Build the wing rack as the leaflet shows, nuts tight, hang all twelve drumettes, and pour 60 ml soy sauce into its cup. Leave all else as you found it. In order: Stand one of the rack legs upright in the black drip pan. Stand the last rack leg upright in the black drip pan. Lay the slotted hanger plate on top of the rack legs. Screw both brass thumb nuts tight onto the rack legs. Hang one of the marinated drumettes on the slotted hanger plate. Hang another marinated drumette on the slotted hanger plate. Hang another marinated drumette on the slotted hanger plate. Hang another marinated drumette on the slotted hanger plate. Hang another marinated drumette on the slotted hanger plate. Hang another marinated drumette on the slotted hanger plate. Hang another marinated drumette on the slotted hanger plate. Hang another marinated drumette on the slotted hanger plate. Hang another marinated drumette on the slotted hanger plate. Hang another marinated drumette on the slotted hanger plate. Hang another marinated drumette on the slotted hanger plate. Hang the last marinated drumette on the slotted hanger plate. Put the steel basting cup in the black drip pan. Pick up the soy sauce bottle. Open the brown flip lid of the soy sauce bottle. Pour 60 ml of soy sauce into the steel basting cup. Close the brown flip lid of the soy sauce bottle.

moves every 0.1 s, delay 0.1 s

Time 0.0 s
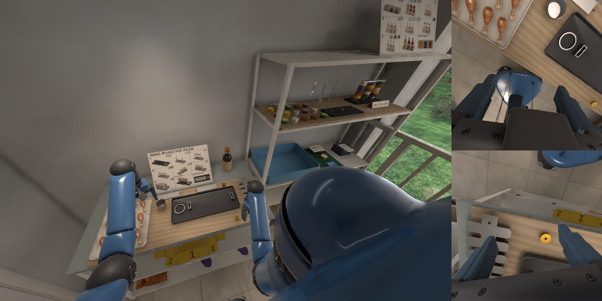C539 R535701361500600500422500438094e534657282 L405655347500600500578500562094e428620274 E462538

hold
E511509
E536531
E565558
E584575
E583573
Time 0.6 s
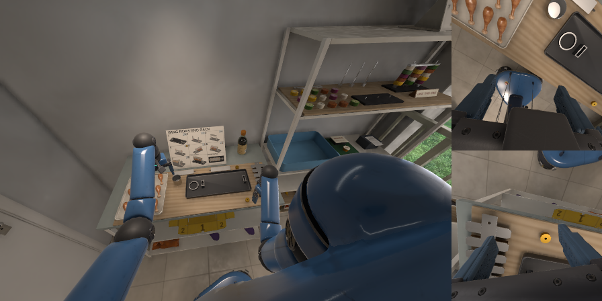C552 R569696349500600500408500461094e547652274 L441650371500600500592500539094e443615295 E477552

E559552
hold
hold
hold
hold
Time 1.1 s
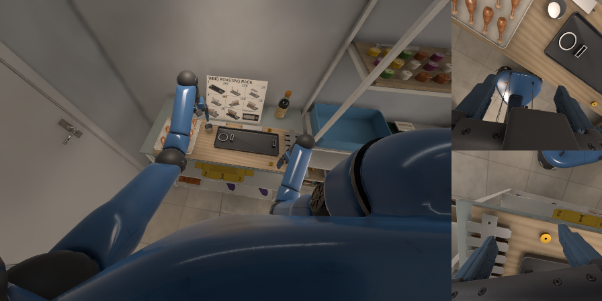C560 R587694340500600500403500476094e553650268 L464648381500600500597500524094e454613305 E486560

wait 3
B502500500
B506501500
B510502500
B515502501
B519503501
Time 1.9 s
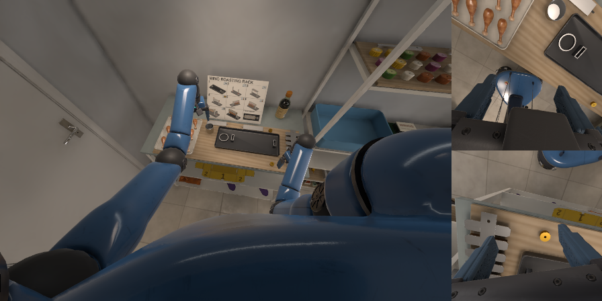C560 R586694340500600500403500476094e553650269 L464648381500600500597500524094e453613306 E486560

B524504501
B527504501
B529504501
B531505501
B533505501
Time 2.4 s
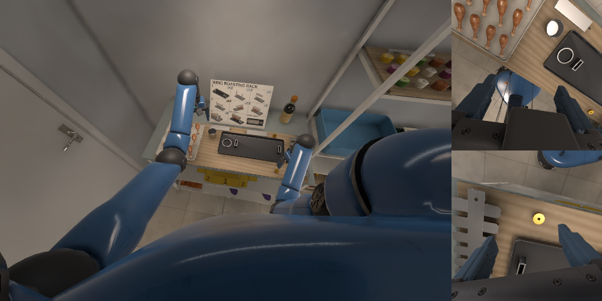C560 R587694339500600500403500476094e553650270 L464648381500600500597500524094e453613307 E486560

B534505501
B534505501
B533505501
B532505501
B531505501
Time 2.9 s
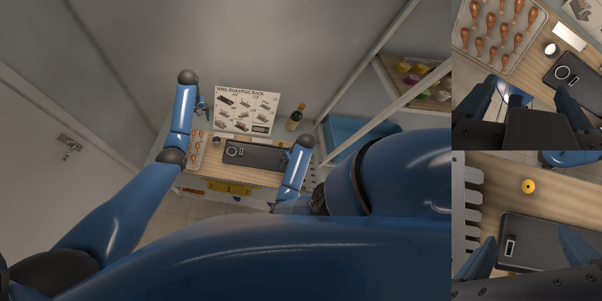C560 R587694339500600500403500476094e553650270 L464648381500600500597500524094e453613307 E486560

B529505501
L500499499 B526504501
B523503501
B519503500
B515502500
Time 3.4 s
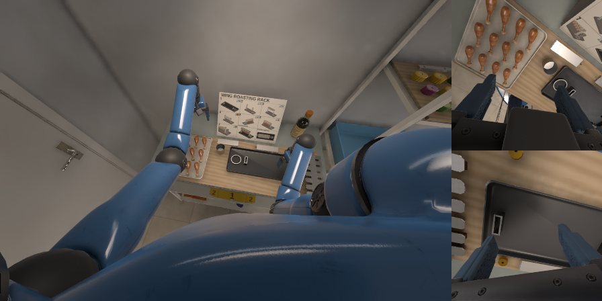C560 R587694339500600500403500476094e554650268 L464648381500600500597500524094e454613305 E486560

B510501500
B505501501
hold
hold
hold
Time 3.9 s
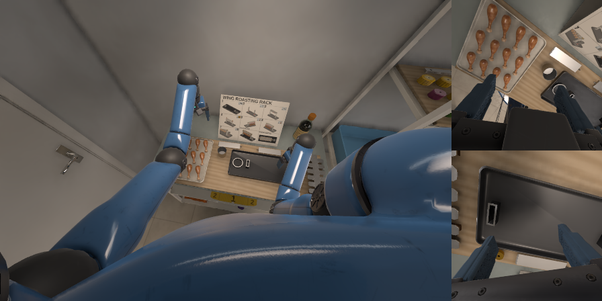C560 R587694339500600500403500476094e553650268 L464648381500600500597500524094e454613305 E486560

hold
hold
hold
R497506513495488495460
R495513527490474490460
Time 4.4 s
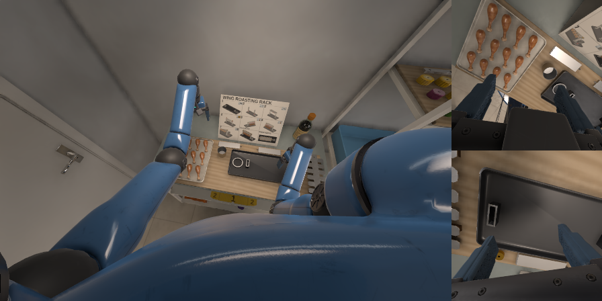C560 R587695340501600499403501474094e554649270 L464648381500600500597500524094e454613305 E486560

R492517541487462485460
R491519550484455482460
R489517554482452481500
R488513551483454482500
R489508538488465486500
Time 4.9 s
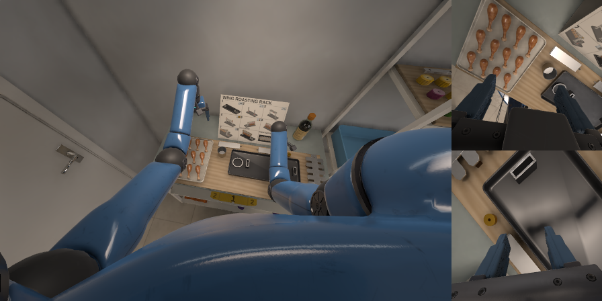C560 R582704365538591485452506413054e551642296 L464648381500600500597500524094e453613305 E486560

R493503523493477491500
R497501512497487495500
R499501506499494498500
R500500502
hold
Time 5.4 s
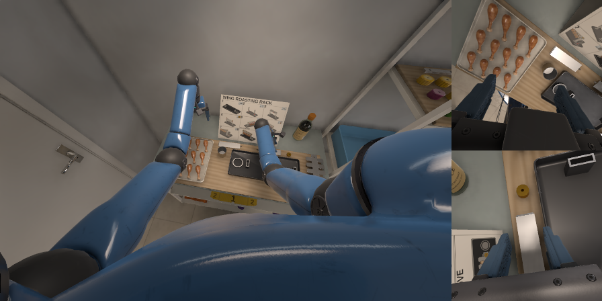C560 R579706375554584490482500402051e548639303 L464648381500600500597500524094e454613306 E486560

R500500500500500500500
R500500500
R500502500500500500497
R499511500
R499521500
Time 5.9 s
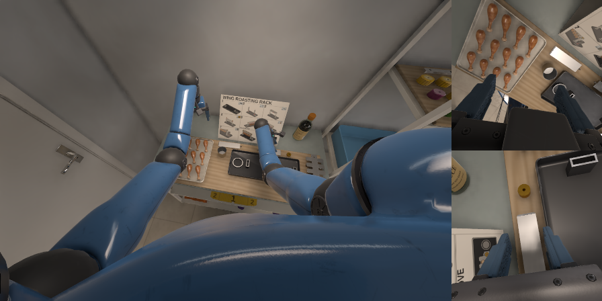C560 R579708375554584490483500402051e548638303 L464648381500600500597500524094e454613305 E486560

R499523500
R500519501
R500516500
R500512500500500500460
R499506499500499500460
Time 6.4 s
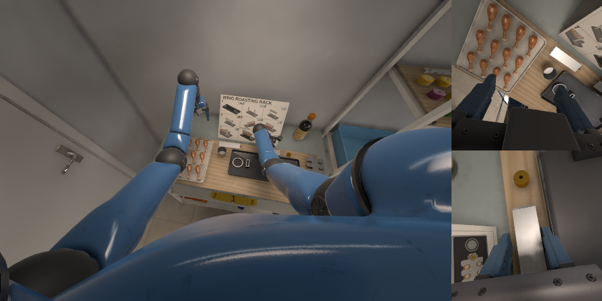C560 R579718375554584490482500402041e548635308 L464648381500600500597500524094e454613305 E486560

R499502498501499501490
R500502498500500501490
R501502498500500500490
R500502499500500500500
hold
